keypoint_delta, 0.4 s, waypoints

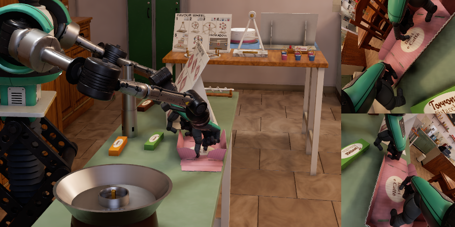R 98 599 1614, 1 100 -1, 40 0 92, 39, tips 15 9 113, 15 83 114, 6 44 74, -10 40 66, -21 39 60. L 33 593 1783, -15 95 27, -97 -20 17, 16, tips 17 -25 106, 17 -69 107, 6 -44 74, -10 -40 66, -21 -39 60. Camera 1454, 0 28 96, 100 0 0

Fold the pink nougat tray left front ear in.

R500518499499500503495501495t500503502i499502502m500500500r500500500l500500500 L506503500495499501504501499t500500500i500500500m500500500r500500500l500500500
